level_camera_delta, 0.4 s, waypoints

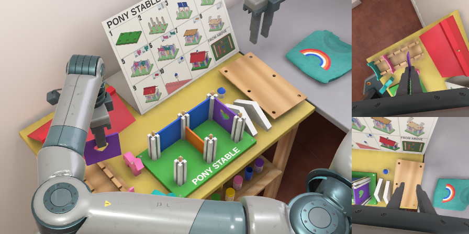R 255 995 1132, 0 100 0, 79 0 61, 37. L -200 1006 737, 0 100 0, -38 0 93, 4. Base. Camera 1908, 0 78 63, 100 0 0

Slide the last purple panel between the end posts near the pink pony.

R500500500500500500501 L572467510500561499496 B500500500
